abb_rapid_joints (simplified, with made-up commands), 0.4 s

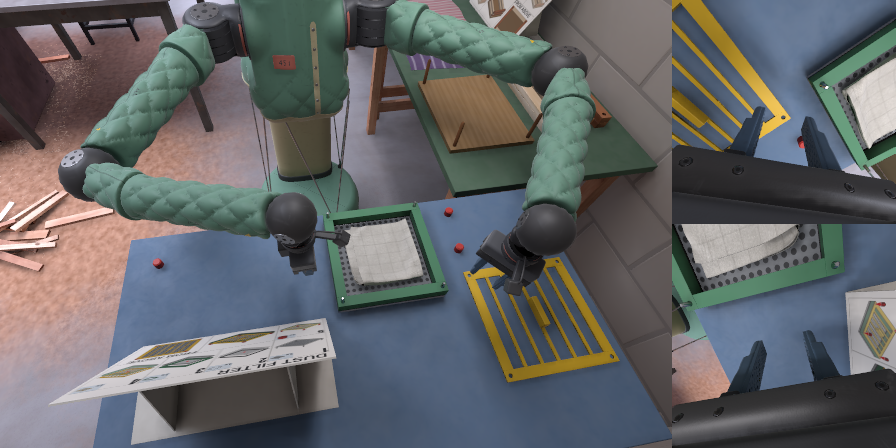R joints 85 32 -77 97 95 -100 -24, 783 -58 129, -12 8 -99, 99 -2 -12, 45. L joints 97 47 -94 83 101 -91 -11, 887 326 124, -7 -10 -99, -73 -67 12, 45. Torso joints 533. Base. Camera 1159 -60 833, -54 10 -83, 17 99 0
T_ROB_R: MoveAbsJ [85.1,32.2,-76.7,96.7,94.9,-99.7,-23.6], v10, fine, tool0;
T_ROB_R: g_MoveTo 44.9;
T_ROB_L: MoveAbsJ [96.8,46.7,-94.1,83.2,100.9,-91.0,-10.7], v10, fine, tool0;
T_ROB_L: g_MoveTo 44.7;
Set_torso [532.8];
Set_base [0.0,0.0,0.0];

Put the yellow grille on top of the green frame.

T_ROB_R: MoveAbsJ [84.3,42.8,-77.1,104.5,94.2,-99.4,-26.9], v300, fine, tool0;
T_ROB_L: MoveAbsJ [97.3,47.8,-97.0,74.7,97.2,-88.8,10.2], v300, fine, tool0;
Set_base [-0.1,0.0,0.0];
